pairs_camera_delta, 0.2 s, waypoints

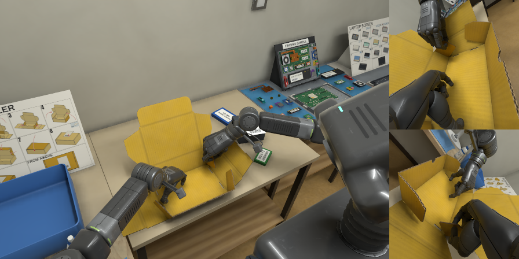R 60 115 995, -20 58 79, -87 25 -41, 0, tips 16 37 106, 19 51 107, 6 45 62, -10 42 56, -22 41 51. L -67 221 934, -1 73 68, -52 58 -63, 55, tips 10 3 116, 15 -90 122, 6 -44 74, -10 -40 66, -22 -39 60. Base. Camera 1566, 2 -76 -65

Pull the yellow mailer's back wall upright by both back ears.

R: position x=+7 y=+24 z=+1 rotation rx=+2.9 ry=-1.2 rz=+0.9 thumb thumb_x=+4 thumb_y=+20 thumb_z=-13 index index_x=+4 index_y=-17 index_z=-13 middle middle_x=+0 middle_y=+0 middle_z=+1 ring ring_x=+0 ring_y=+0 ring_z=+0 little little_x=+1 little_y=-1 little_z=+0 | L: position x=-3 y=+21 z=+8 rotation rx=-2.4 ry=-0.4 rz=+0.7 grip=-2 thumb thumb_x=-1 thumb_y=+1 thumb_z=+1 index index_x=+1 index_y=+5 index_z=+1 middle middle_x=+0 middle_y=+0 middle_z=+0 ring ring_x=+0 ring_y=+0 ring_z=+1 little little_x=+0 little_y=+0 little_z=+0 | base forward=+0 left=+0 turn_left=+0.0
